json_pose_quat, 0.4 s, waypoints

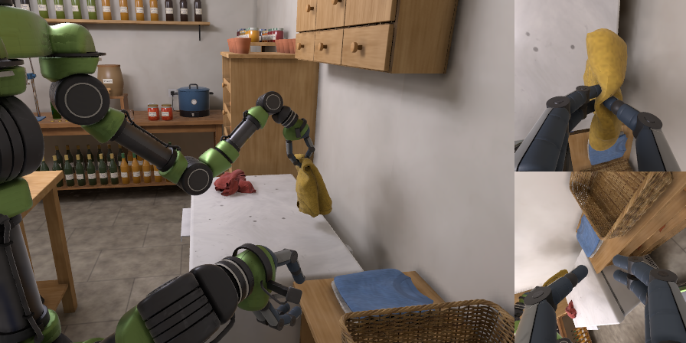R 511 -235 1100, 64 44 -63, -39 -53 -76, 34, tips 0 -26 146, 12 25 146, -12 25 147. L 710 467 1100, 22 2 -97, 97 -7 22, 0, tips 0 9 145, 12 -4 147, -12 -7 147. Base. Camera 376 -730 1484, 14 94 -32, 99 -14 1
{"right": {"position": [0.511, -0.235, 1.100], "rotation": [0.356, -0.839, 0.332, -0.242], "gripper": 0.034, "thumb": [0.000, -0.026, 0.146], "index": [0.012, 0.025, 0.146], "middle": [-0.012, 0.025, 0.147]}, "left": {"position": [0.710, 0.467, 1.100], "rotation": [0.069, 0.727, 0.678, 0.090], "gripper": 0.000, "thumb": [0.000, 0.009, 0.145], "index": [0.012, -0.004, 0.147], "middle": [-0.012, -0.007, 0.147]}, "base": [0.000, 0.000, 0.000]}

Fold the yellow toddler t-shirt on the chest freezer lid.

{"right": {"position": [0.511, -0.236, 1.100], "rotation": [0.352, -0.842, 0.332, -0.239], "gripper": 0.033, "index": [0.012, 0.025, 0.147]}, "left": {"position": [0.713, 0.465, 1.108], "rotation": [0.065, 0.730, 0.675, 0.086], "thumb": [0.000, -0.018, 0.129], "index": [0.012, 0.018, 0.134], "middle": [-0.012, 0.016, 0.134]}}
